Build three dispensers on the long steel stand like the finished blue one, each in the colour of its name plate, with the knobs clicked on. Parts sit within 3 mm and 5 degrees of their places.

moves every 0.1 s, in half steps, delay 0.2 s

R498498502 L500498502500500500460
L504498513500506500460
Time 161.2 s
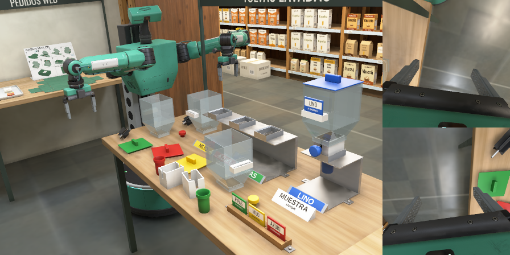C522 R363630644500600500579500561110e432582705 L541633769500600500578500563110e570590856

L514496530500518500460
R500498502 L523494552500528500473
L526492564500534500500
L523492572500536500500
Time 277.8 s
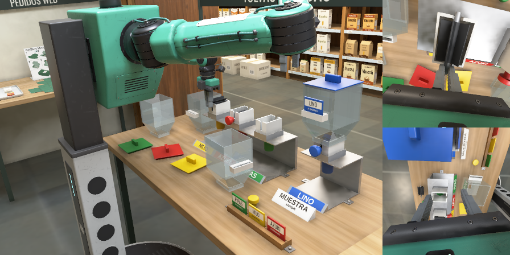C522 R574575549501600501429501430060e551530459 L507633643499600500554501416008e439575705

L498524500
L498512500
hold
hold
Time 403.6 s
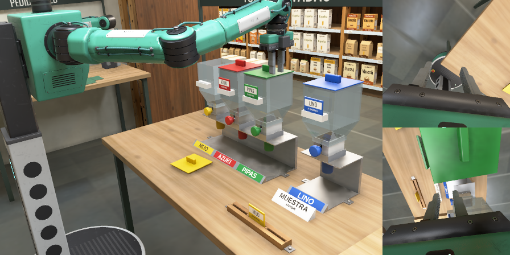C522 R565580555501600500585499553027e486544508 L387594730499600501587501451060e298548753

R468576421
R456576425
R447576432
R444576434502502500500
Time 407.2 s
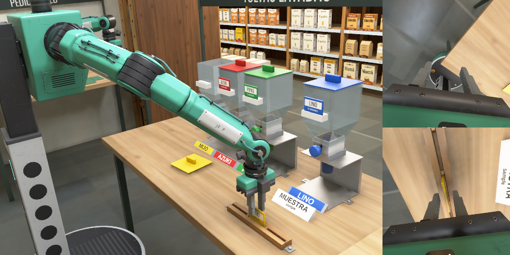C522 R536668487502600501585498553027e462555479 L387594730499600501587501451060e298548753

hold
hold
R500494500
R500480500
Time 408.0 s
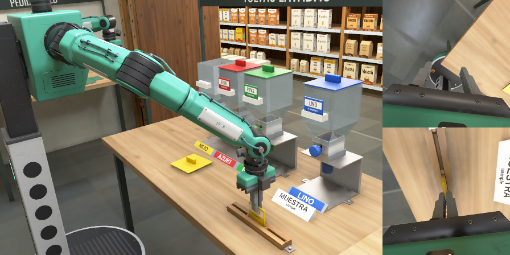C522 R536664488501600500585499553004e461553478 L387594730499600501587501451060e298548753

R477436582
R475440594
R473442595
R473444597500498498500
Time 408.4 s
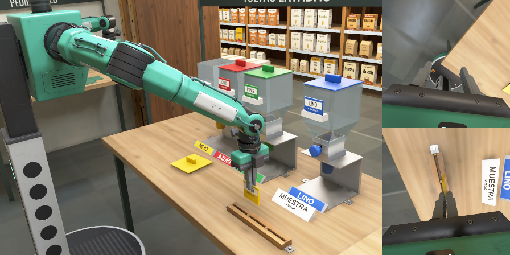C522 R533651500502600501585498553004e457546474 L387594730499600501587501451060e298548753

R473446595
R473448597
R472450599
R472452599
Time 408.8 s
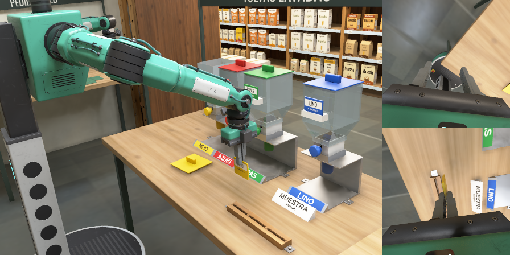C522 R527640520503600501584497554004e456544473 L387594730499600501587501451060e298548753

R473450597502500500500
R472450599
R473452597
R472452599e538514533
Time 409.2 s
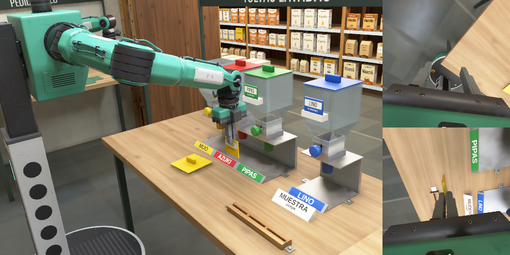C522 R522630540503600502584496554004e459546475 L387594730499600501587501451060e298548753

R473450597
R472448599
R473450597
R473450597500500498500
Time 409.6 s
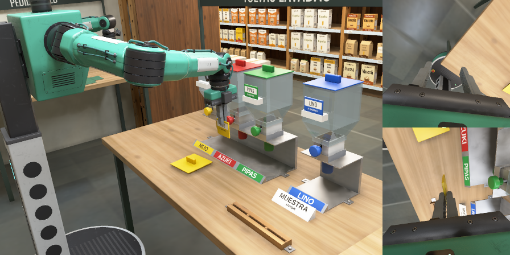C522 R517620561503600502584496554004e466549482 L387594730499600501587501451060e298548753

R473448597
R475446595e550506565
R475446595502498500500
R475444595
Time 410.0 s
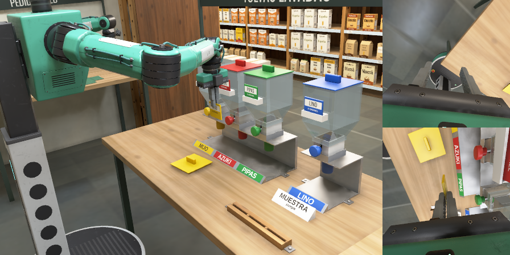C522 R511610581504600502584495553004e475553493 L387594730499600501587501451060e298548753

R475444595
R477444596
R477446596
R477446596
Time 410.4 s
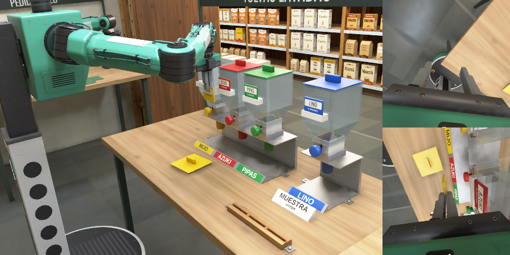C522 R506598601504600503584495554004e485553509 L387594730499600501587501451060e298548753

R477450594502500498500
R479458592e525484596
R483468584
R488488561
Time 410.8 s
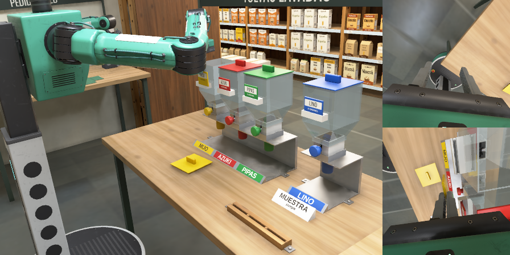C522 R502588621504600503584495554004e493552529 L387594730499600501587501451060e298548753

R495506536
R498510512
hold
hold
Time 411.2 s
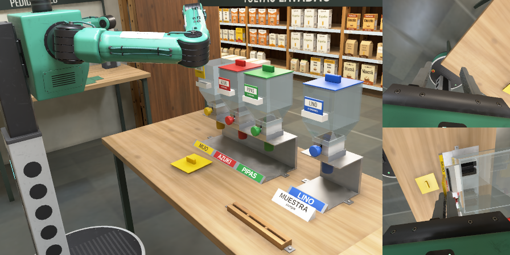C522 R500585635505600503584494554004e495551542 L387594730499600501587501451060e298547753

hold
hold
R500498498
R501498496
R501498494
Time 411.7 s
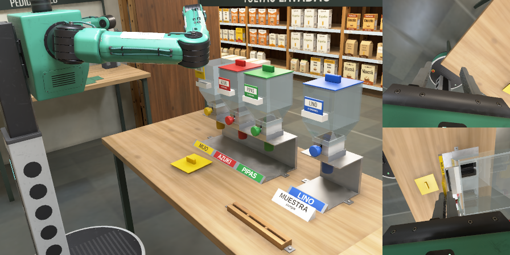C522 R500585636505600504584494554004e495551543 L387594730499600501587501451060e298547753

R501500496
hold
hold
hold
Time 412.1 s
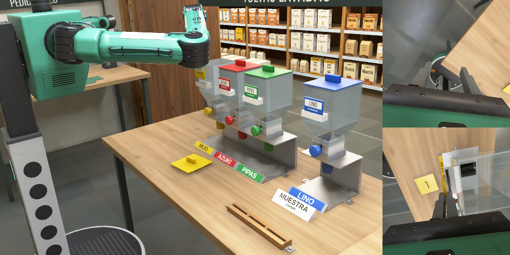C522 R500585635505600504584494554004e495551542 L387594730499600501587501451060e298547753

R503500506498500500500
R506504515
R506506515498500500500
R501506504
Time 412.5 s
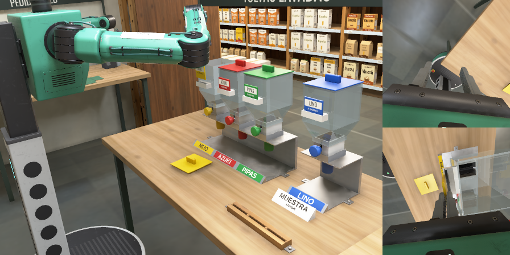C522 R501586637505600503584494554004e495551543 L387594730499600501587501451060e298547753

R500510498
R499516496
R499522496
R499524496
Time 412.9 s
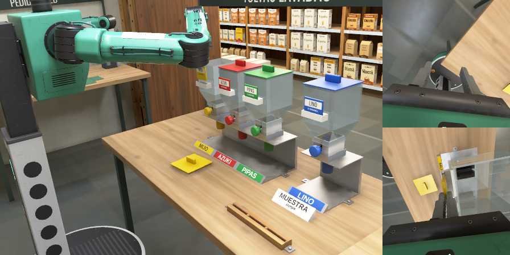C522 R501588638505600502584495554004e495552545 L387594730499600501587501451060e298547753

R500524498
R498520498
R498510498
hold
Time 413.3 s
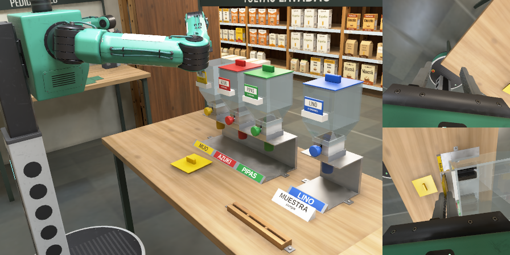C522 R501593638505600502584495554004e495555545 L387594730499600501587501451060e298547753

hold
R498498498500500500510
R498498498500500500509
hold
hold
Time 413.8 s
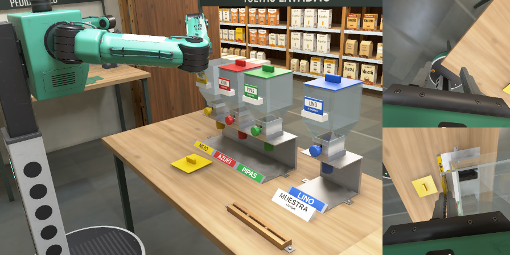C522 R501594638505600502584495554010e495555545 L387594730499600501587501451060e298547753

R500494498
R499476496
R495456495
R487444488
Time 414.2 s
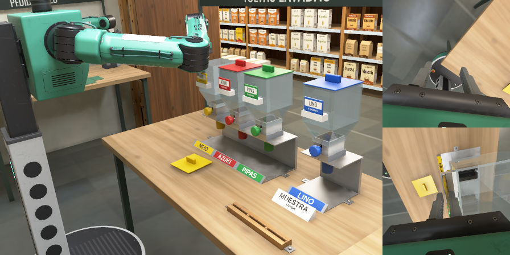C522 R501594638505600502584495554013e495555545 L387594730499600501587501451060e298547753

R481450479500498502500e502476488
R472488466e498492471
R463534457500498500522
R460572450500496502500
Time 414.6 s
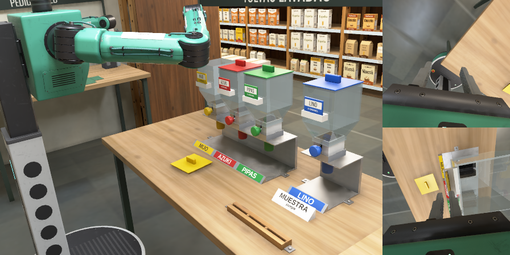C522 R499584636504600502584495555013e495551544 L387594730499600501587501451060e298547753

R467586447500496502500
R479596447498496502500
R489600446
R493602449500496502500e480530451
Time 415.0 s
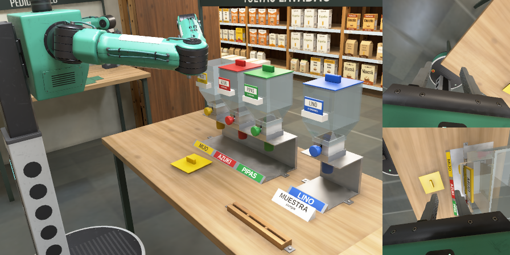C522 R492596627503600502582496556035e493556534 L387594730499600501587501451060e298547753

R492604453500496502500
R490604456500496502500
R490602458500496500500
R488604458500496500500
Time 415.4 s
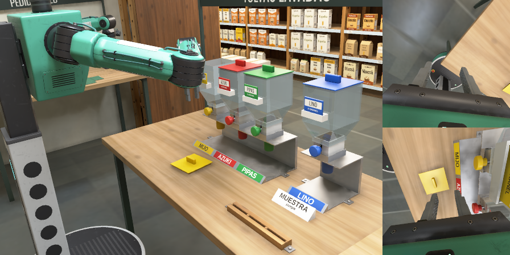C522 R490618617502600501581497559035e489563523 L387594730499600501587501451060e298548753

R485604460500496500500
R485606460500496502500e483524479
R485604460500496502500e482526483
R487598464500496500500e484528488
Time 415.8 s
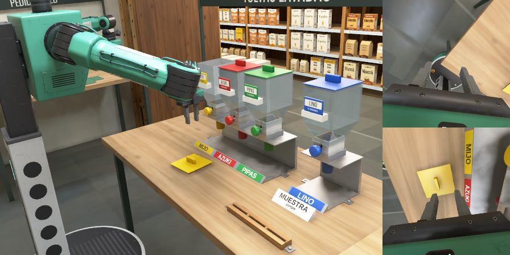C522 R488640608502600501579498561035e484571516 L387594730499600501587501451060e298548753

R486590468500496500500
R489570474
R492548483
R497524494500500500500
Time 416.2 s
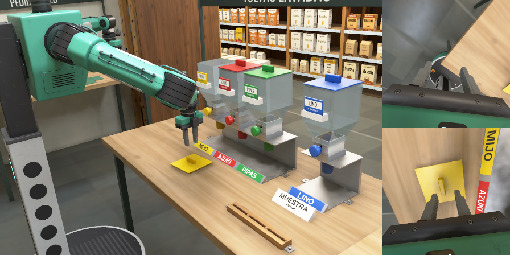C522 R486660601501600501577499563035e481576512 L387594730499600501587501451060e298548753

hold
hold
hold
hold
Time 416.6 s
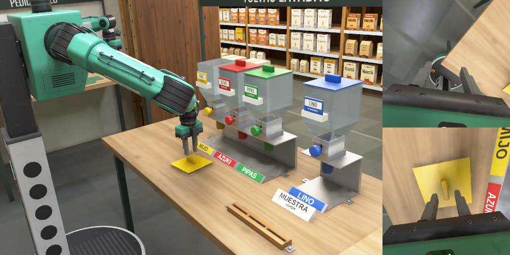C522 R485667599500600501577499564035e479579512 L387594730499600501587501451060e298548753

hold
hold
R498498500
hold
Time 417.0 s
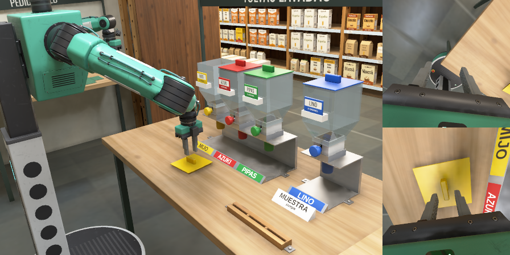C522 R485667599500600501577499564035e479579512 L387594730499600501587501451060e298548753

hold
hold
hold
R498498498
hold
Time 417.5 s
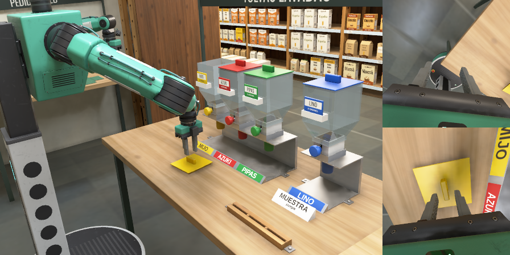C522 R485667599501600501577499564035e479579512 L387594730499600501587501451060e298548753

R496512497
R497528495498500498500
R497538495
R499538496
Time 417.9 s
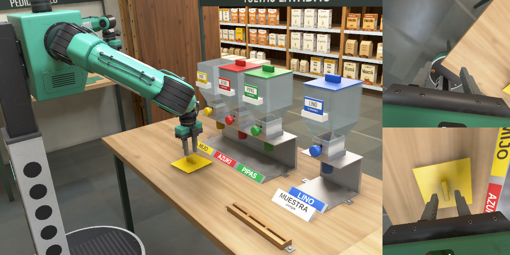C522 R484668599501600501577499564035e479579512 L387594730499600501587501451060e298548753

R498530498
R498524498
hold
R498504498
